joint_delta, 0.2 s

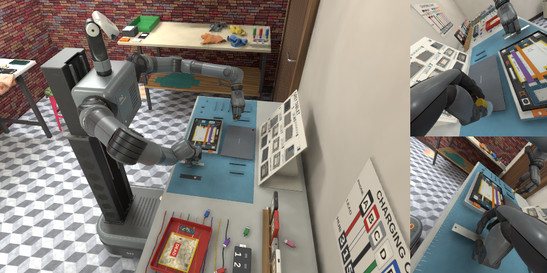R joints 94 65 -131 129 27 -8 47, 405 -58 13, 1 0 -100, 22 98 0, 2, tips 17 33 108, 25 59 109, 6 44 65, -13 41 58. L joints 35 62 -29 93 99 -71 -48, 588 265 80, -1 -4 -100, -32 95 -4, 14, tips 17 -29 124, 25 -59 125, 6 -59 125, -14 -43 56. Torso joints 620. Base. Camera 608 -926 950, -12 75 -65, 99 14 -1

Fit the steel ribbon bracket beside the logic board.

R573489478523540503515498t501504498i500496498m500501499r500501500 L500499500498500500499486t505466486i498521491m500514493r500500500 B500500500
